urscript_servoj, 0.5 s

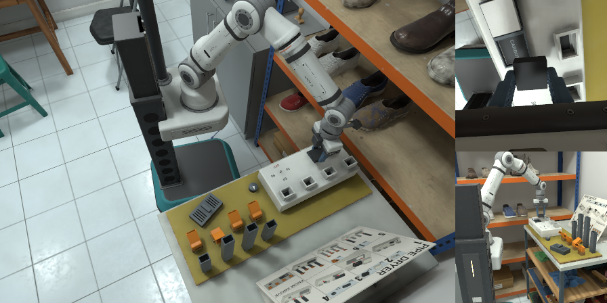R joints 51 29 98 0 53 -53, 403 -424 141, 0 0 -100, 4 -100 0, 43. Torso joints 450. Base. Camera -71 -888 1044, 15 51 -84, 97 -26 2
servoj([0.8913, 0.4981, 1.7088, -0.0019, 0.9314, -0.9332])
rq_move(156)
set_torso([0.450])
set_base([0.000, 0.000, 0.0000])

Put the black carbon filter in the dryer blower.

servoj([0.8316, 0.5050, 1.7674, -0.0051, 0.8643, -1.0399])
rq_move(179)
set_base([0.000, 0.000, -0.0007])
